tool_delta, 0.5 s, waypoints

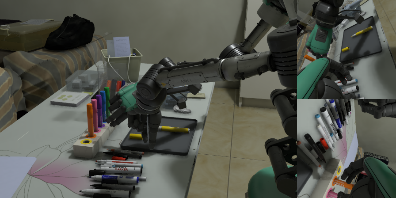R -102 467 1092, -67 64 37, -43 7 -90, 24, tips 15 27 125, 24 67 125, 7 66 125, -10 40 66, -21 39 60. L 4 453 913, 0 100 1, 21 1 -98, 25, tips 15 -27 125, 24 -66 125, 7 -66 125, -10 -40 66, -21 -39 59. Base. Camera 1016, 0 35 94, 100 0 0

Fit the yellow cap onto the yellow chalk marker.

R535462505490564487501t500499499i500500500m500500500r500500499l501500499 L580380522500500523500t500500500i500499501m499499500r500500500l500500500 B500500500
